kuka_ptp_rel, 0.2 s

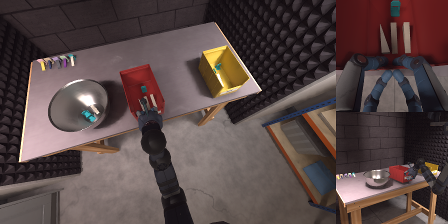R joints -1 14 127 0 -102 136, 466 13 69, 63 2 -78, -54 -72 -44, 20, tips 0 -21 144, 14 -2 144, -2 15 142, -14 5 143. Torso joints 533. Base. Camera 253 -16 617, 35 -10 -93, -29 -96 0

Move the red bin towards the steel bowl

PTP_REL {A1 0.20, A2 0.21, A3 -0.87, A4 -0.27, A5 0.60, A6 0.61}
GRIP(5.0)
SET_base({forward 0.0, left -1.5, turn_left 0.00})
